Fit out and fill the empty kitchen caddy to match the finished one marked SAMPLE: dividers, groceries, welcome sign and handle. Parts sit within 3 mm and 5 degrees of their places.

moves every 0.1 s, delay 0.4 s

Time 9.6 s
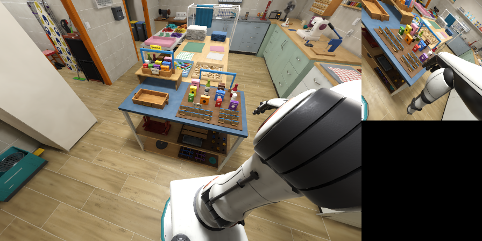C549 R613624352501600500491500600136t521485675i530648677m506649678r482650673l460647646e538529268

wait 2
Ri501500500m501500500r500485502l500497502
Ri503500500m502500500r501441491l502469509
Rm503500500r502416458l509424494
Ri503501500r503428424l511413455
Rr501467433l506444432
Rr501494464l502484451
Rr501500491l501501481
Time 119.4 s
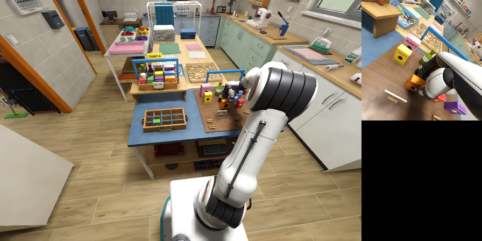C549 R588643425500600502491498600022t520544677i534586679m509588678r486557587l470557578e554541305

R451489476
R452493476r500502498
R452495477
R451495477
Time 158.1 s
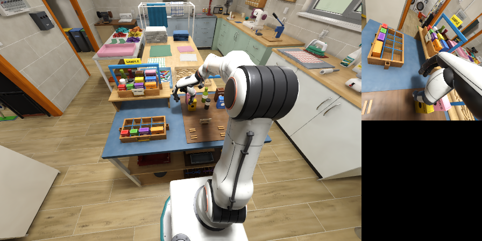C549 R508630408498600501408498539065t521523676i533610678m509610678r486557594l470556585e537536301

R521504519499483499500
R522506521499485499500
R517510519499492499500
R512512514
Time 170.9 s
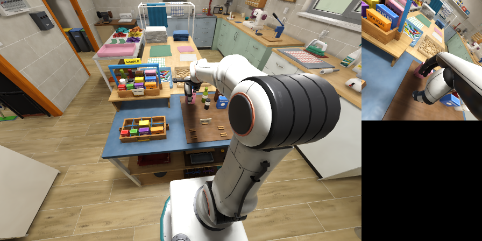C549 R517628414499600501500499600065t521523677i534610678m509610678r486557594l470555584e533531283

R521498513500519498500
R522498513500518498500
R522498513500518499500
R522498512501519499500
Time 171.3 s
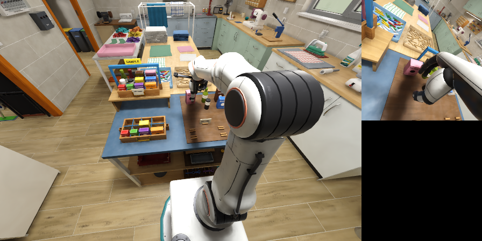C549 R526628419499600502527499596065t521523677i534610678m509610678r486557594l470555584e533532287

R523498512500518498500
R523498513500518499500
R523498514500518499500
R523498514500518499500
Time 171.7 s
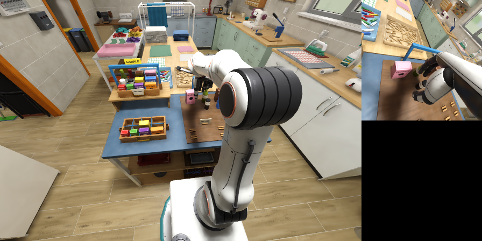C549 R535627425500600501552499585065t521523677i534610678m509610678r486557594l470555584e532533293

R525498515500519499500
R526499515500519499500
R527499515500519499500
R528498516500518499500
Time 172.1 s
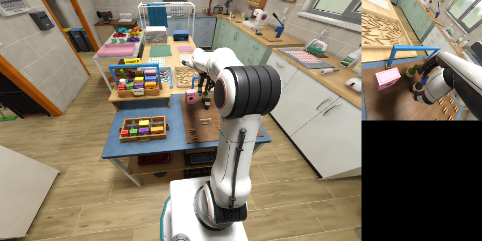C549 R546626431500600501574499568065t521523677i534610678m509610678r486557594l470555584e532537302

R529499517500518499500
R532500519500518499500
R535501520500517499500
R537504521500515499500
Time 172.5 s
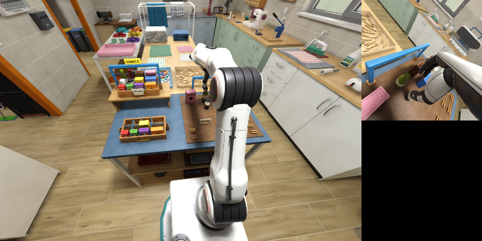C549 R557626437501600501590499544065t521523677i534610678m509610678r486557594l470555584e533543314

R535507520500513499500
R527510515500508500500
R517511509
R508507504
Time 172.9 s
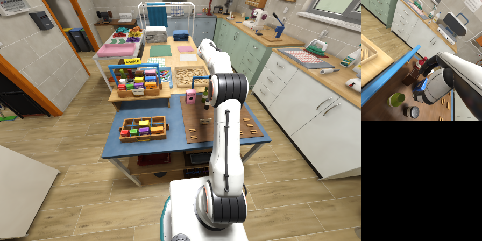C549 R572626445501600500598499519065t521523677i534610678m509610678r486557594l470555584e536555328

hold
hold
hold
hold
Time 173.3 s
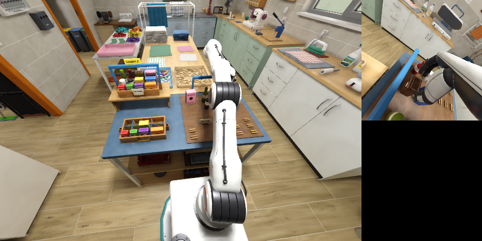C549 R582630451501600499600499509065t521523677i534610678m509610678r486557594l470555584e540569340

hold
R499499499
hold
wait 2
R499504498
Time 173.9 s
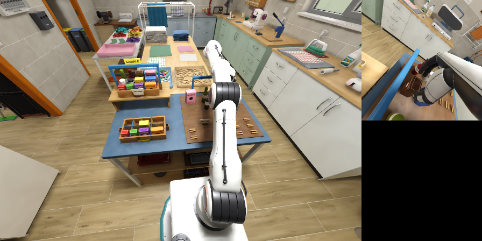C549 R582631451501600500600499509065t521523677i534610678m509610678r486557594l470555584e540569340

R499510497
R499513497501500499500
R500514498501501499500
R500513499
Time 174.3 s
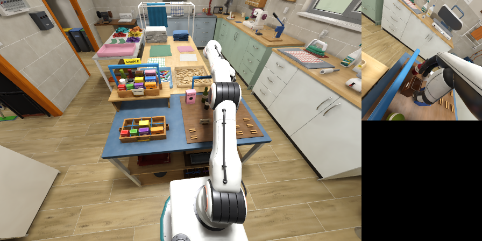C549 R582631451501600500600499509065t521523677i534610678m509610678r486557594l470555584e540569340

R500511499
R500505499
hold
hold
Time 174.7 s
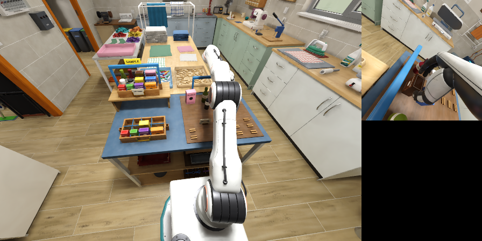C549 R582637451502600501600498508065t521523677i534610678m509610678r486557594l470555584e540568339

Rt500504500i500498500m500497500
Rt500506500i500495500m500495500
Rm500495500
Rt500505500i500496500m500495500
Rt500499500i500501500m500499500
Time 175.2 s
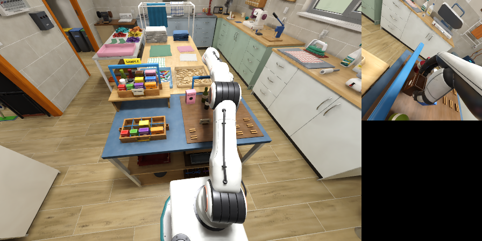C549 R582639451502600501600498508065t521523677i534610678m509610678r486557594l470555584e540569340

Rt501507499i500497500m500497499r500500499l500501499
Rt501515497i499494499m500494498r500500496l500501497
Rt501521496i499490499m500491498l501501496
R500497498t501519496m499491497r500500496l501501496
R500488497t501519496i499489498m499489497r500500496l501501496
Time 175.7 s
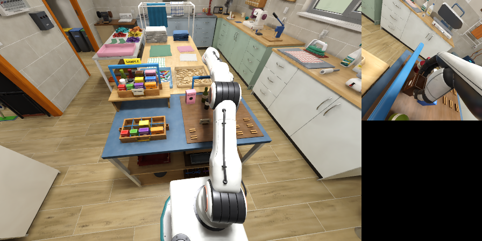C549 R582639451502600501600498508056t521528677i534606678m509605678r486557594l470555584e540569340

R499477495r500500496
R497464491r499501496l500501497
R493457487r499501496l500501497
R488454483
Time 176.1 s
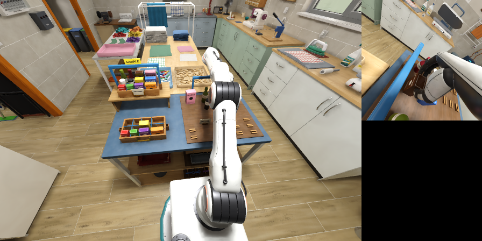C549 R582639450502600500600498508052t521531676i534604678m509604678r486557589l470557580e540569339

R481456480t501520496r500501496l500501497
R473462478
R465469477
R459479476r500502498l500501498
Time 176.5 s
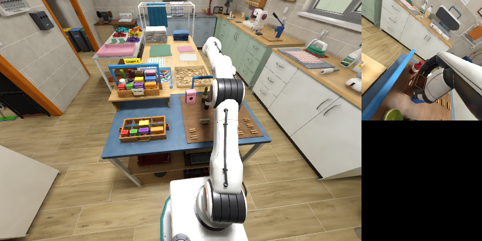C549 R580623447502600501600498508052t521531676i533604678m509604677r486558584l470558576e539563336

R455486476
R454494476
R453500477
R453503478
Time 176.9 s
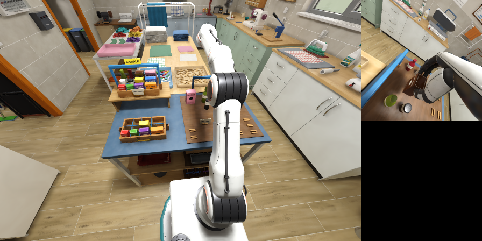C549 R567608438502600502600498508052t521530676i533604678m509604677r486559581l469559573e534553327

R452504478
R453505478
R451505478
R452505478
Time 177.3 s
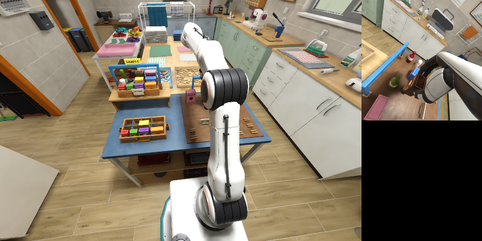C549 R546606429503600502600497508052t521530676i533604678m509604677r486560579l469560572e528546318

R453505478
R452505478
R453505479
R453505478
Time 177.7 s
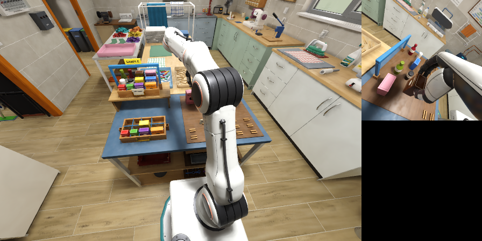C549 R525608420503600502600497508052t521530676i533604678m509604677r486560579l469560572e521544313

R452505478
R453505479
R453505479
R453505478
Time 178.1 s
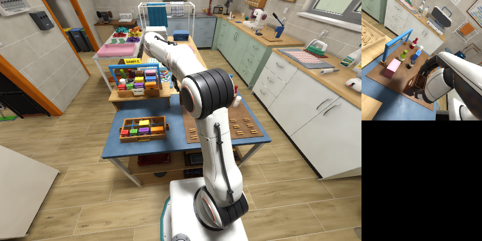C549 R504611411503600501600497508052t521530676i533604678m509604677r486560579l469560572e515543309

R454505478
R454505479
R453506479
R454507479
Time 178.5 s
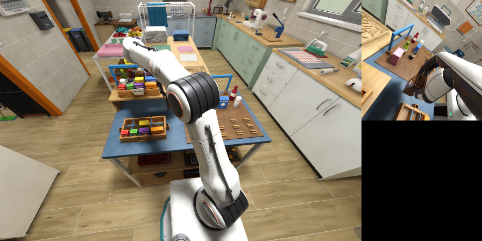C549 R483613403503600501600497508052t521530676i533604678m509604677r486560579l469560572e507545308

R455509479
R459511481
R464514483
R476515489
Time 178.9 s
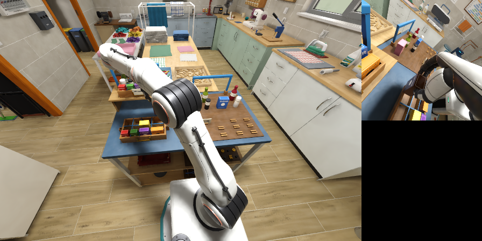C549 R462616394503600501600497508052t521530676i533604678m509604677r486560579l469560572e498549308

R488515494
R497509497
hold
hold
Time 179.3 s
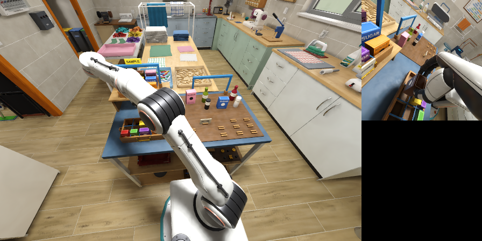C549 R445621387503600501600497508052t521530676i533604678m509604677r486560579l469560572e488556309

hold
hold
hold
hold
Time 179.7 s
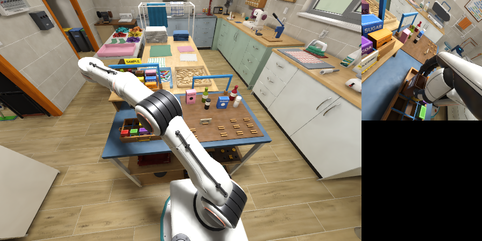C549 R443625386502600500600498508052t521530676i533604678m509604677r486560579l469560572e486558309

R502498500
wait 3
R502505499501499501500
R502512499500498501500
R501515498500499500500
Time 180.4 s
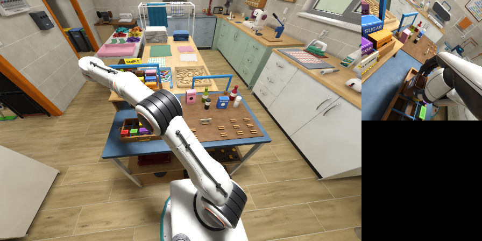C549 R443625386502600500600498508052t521530676i533604678m509604677r486560579l469560572e486558309

R501515499
R501516499
R502515499
R502515499
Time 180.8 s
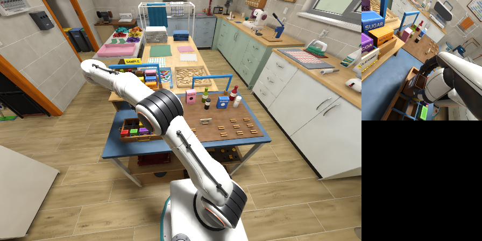C549 R443628386501600500599499510052t521530676i533604678m509604677r486560579l469560572e487557309

R501513499
R501508499
R501503499
R501500499
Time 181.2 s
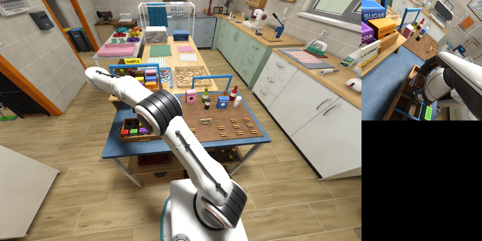C549 R443636386502600501600498510052t521530676i533604678m509604677r486560579l469560572e486558309

hold
hold
R501499499
R502497499
hold
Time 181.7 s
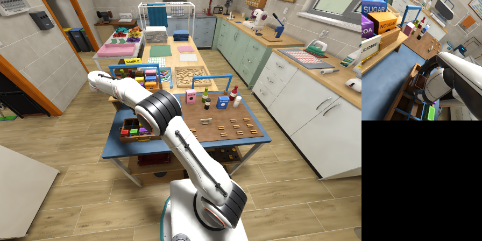C549 R443639386502600501600498510052t521531676i533604678m509604677r486560579l469560572e486558310

R502498499
R502500499
R502501499
hold
R501500499
hold
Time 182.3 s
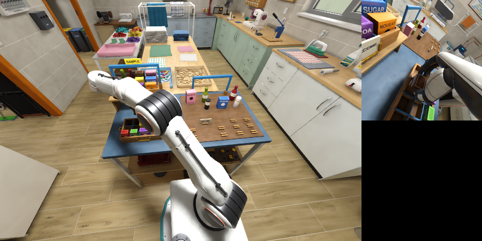C549 R443639386502600501600498510052t521530676i533604678m509604677r486560579l469560572e486558309

hold
Rt501510498i500495499m500495499
Rt500499500i500499500m500499500
Ri500501500m500501500
Rt500499500i500502500m500502500
Rt500499500i500503500m500502500
Rt500498500i500503500m500503500
Rt500498500
Rt500498500i500501500m500501500r500500501l500500501
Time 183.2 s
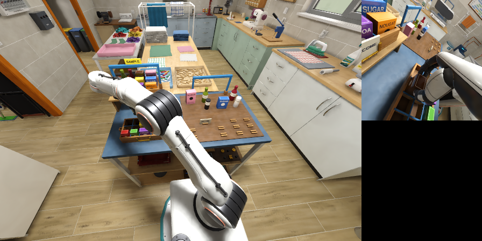C549 R444639386502600501600498510055t520528677i534605678m509605678r486560579l469560572e486558309

Rr500497504l500499502
Rt501499500r500498509l501497507
R501495499t501499500r500498507l502495507
R501489499l501498507
R501483499r500500503l500500504
R501481499r500500503l500501504
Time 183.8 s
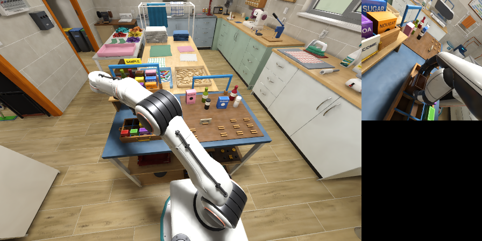C549 R443640386502600501600498510061t520526676i534608678m509608678r486559581l468560573e486558309

R501486499
R501494499r500500503
Rr500500503l501499501
hold
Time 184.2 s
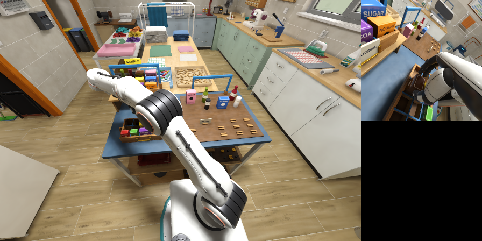C549 R443636386501600501600498510061t521525676i534608678m509608678r486557588l469556581e486557309

hold
R510494502500499500500t500505500i500496500m500495500
R520490505
R533490510500496500500i500496500m500495500
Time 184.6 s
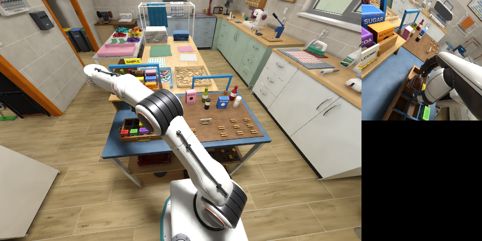C549 R443632386501600501600498510061t521525676i534608678m509608678r486557592l470556584e487557309

R542493513500493500500t500504500i500496500m500495500
R547495514500490500500i500496500
R549496515500488500500t500504500i500496500
R551497515500486500500t500501500i500499500
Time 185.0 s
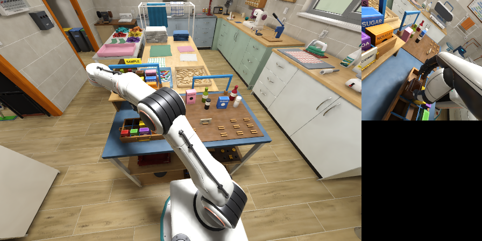C549 R447630387502600501599498511055t521528677i534605678m509604678r486557593l470555584e489555308

R551497515501485499500t500508499i500497500m500496499r499500498l500501498
R550498515501484499500t500501500i500499500m500499500r499500500l500500501
R551498516501483499500t500508498i500496499m500496499r500500498l500500498
R550498516501483500500t500497500i500501500m500502500r500500502l500500501
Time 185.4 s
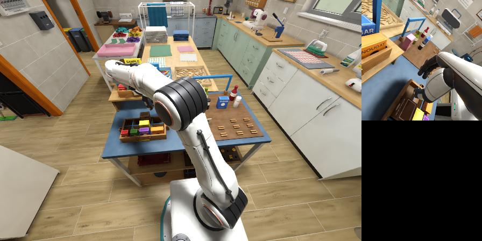C549 R466629393501600500597499525046t522532677i534600678m509599678r486557593l470555584e502545304

R548498515501482500500m500502501r500500501
R548498514501482499500i500502501
R546498514501483499500t500498501
R546498514502483500500
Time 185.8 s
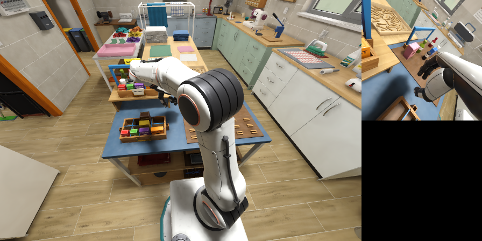C549 R488629400501600500588499548039t522537676i534598678m509597677r486557593l470556584e515537296

R546498514502482500500
R546498513501482500500
R546499514501483500500
R547498515502483500500
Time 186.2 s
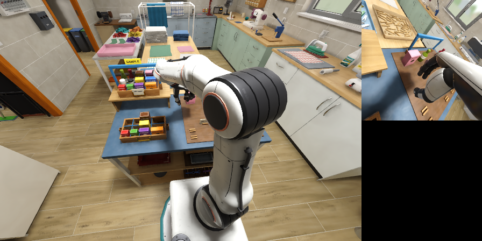C549 R508629406501600500572499570044t521534676i534599678m509599678r486557594l469556584e525533289

R547499515502483500500
R546499514502484500500
R543499514501486500500
R541498513501487499500
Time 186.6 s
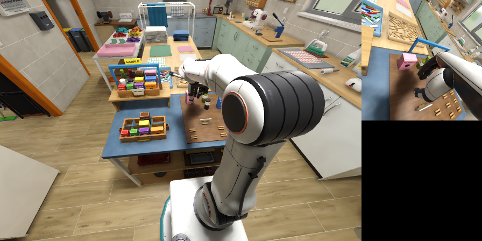C549 R528628412500600500550500586044t521534677i534599678m509599678r486557594l469556584e532531285

R543498514502487499500
R543500514502488500500
R546502515501489501500
R548503515501489500500
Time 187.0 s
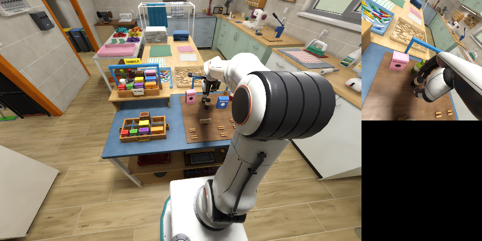C549 R546629418500600500528500596044t521534677i534599678m509599678r486557594l469556584e536532287

R546506514501491500500
R540508512501494500500
R528511509501497500500
R516511505
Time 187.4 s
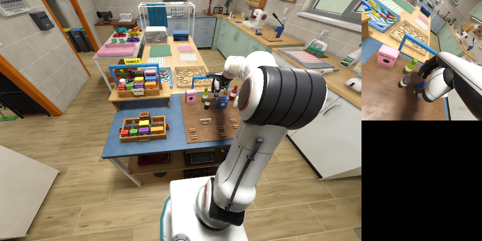C549 R565629424500600501509499600044t521534677i534599678m509599678r486557594l469556584e542534295

R507507501
hold
hold
hold
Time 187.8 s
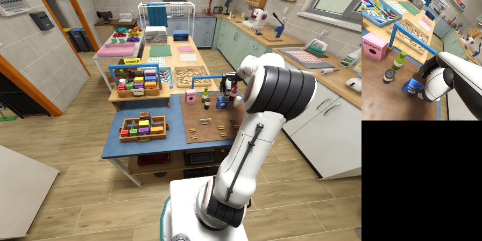C549 R582633430500600501499499600044t521534677i534599678m509599678r486557594l469556584e550539304

hold
hold
R499499499
R498499499
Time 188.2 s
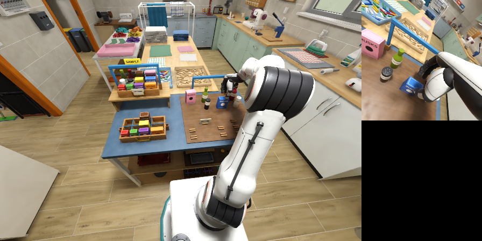C549 R584635430500600502499498600044t521534677i534599678m509599678r486557594l469556584e551540305

hold
hold
R500499498
R501504497
R501510497
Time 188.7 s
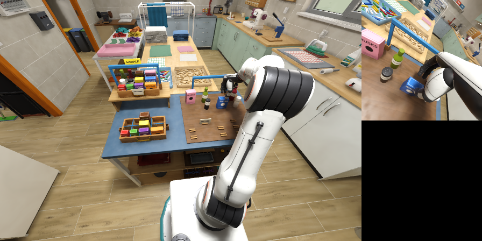C549 R584635430500600502499498600044t521534677i534599678m509599678r486557594l469556584e551540305

R501515498500501500500
R500516499
R499514499
R500509499
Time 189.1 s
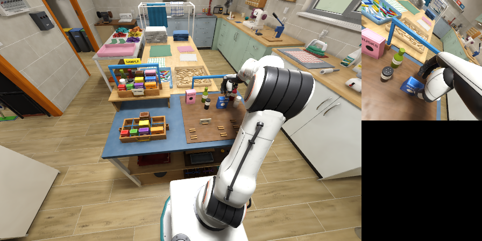C549 R584636430500600502499498600044t521534677i534599678m509599678r486557594l469556584e551540305

R500504498
R500501498
hold
hold
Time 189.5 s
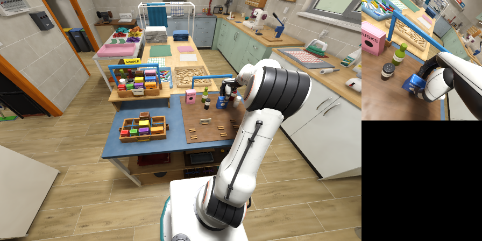C549 R584643430500600502500498600044t521534677i534599678m509599678r486557594l469556584e552541307

Rt500506500i500494500m500494500
hold
Ri500494500m500494500
Rt500504500i500494500m500494500
Rt500504499i500497499m500498499
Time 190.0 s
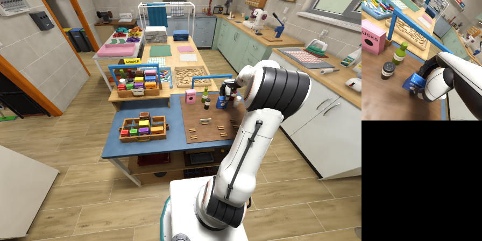C549 R584644430500600502500498600044t521534677i534599678m509599678r486557594l469556584e552541307

Rt501512497i499495498m500495497r500500497l501500497
Rt501520494i499492497m500493496r500500496
Rt502520494i499491497m500491496r500500496l501501496
R500492498i499490498m500490497r500500496l501501496
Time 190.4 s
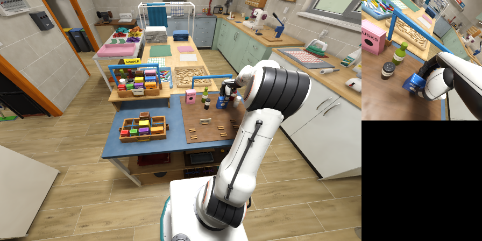C549 R584644430500600502500498600033t522538677i534592679m509592679r486557594l469556584e552541307

R499482495r500500496
R496469490r500501496l501501497
R490460484r500501496l500501497
R481458479
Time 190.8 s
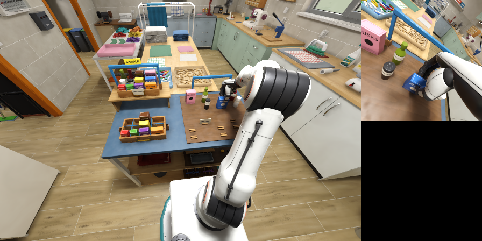C549 R584644429500600502500498600030t522541676i534593678m509593678r486557590l470556581e552541307

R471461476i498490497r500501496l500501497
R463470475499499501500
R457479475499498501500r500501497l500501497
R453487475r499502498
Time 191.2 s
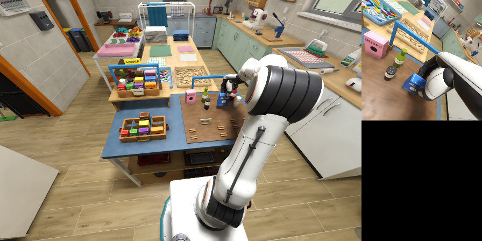C549 R581631425500600502500498600030t522541676i534592678m509593678r486558585l470558576e549538301

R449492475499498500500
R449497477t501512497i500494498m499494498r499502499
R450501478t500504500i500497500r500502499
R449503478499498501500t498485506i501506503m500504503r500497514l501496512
